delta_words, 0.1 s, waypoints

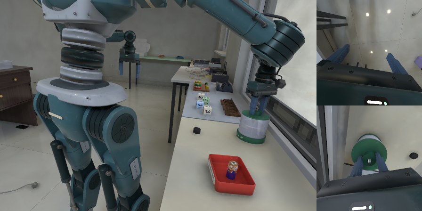R 414 249 712, 0 100 0, -94 0 -34, 37. L -159 200 1102, 0 100 0, -85 0 52, 110. Base. Camera 369, 2 33 94, 100 -6 0

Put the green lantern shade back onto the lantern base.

R right 0 tipaway 0 open 11 L right 0 B500500500
